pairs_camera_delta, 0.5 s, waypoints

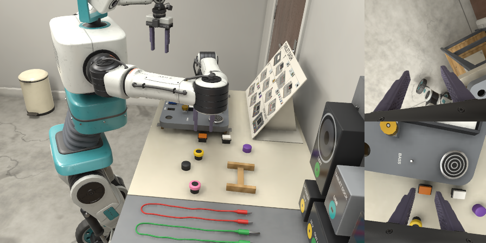R 78 22 1231, -2 86 52, 100 6 -6, 45. L -116 -375 1717, -2 86 52, 90 24 -36, 70. Base. Camera 720, 2 -85 -52

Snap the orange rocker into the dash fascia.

R: position x=-1 y=+25 z=+17 rotation rx=+0.3 ry=-0.2 rz=+0.3
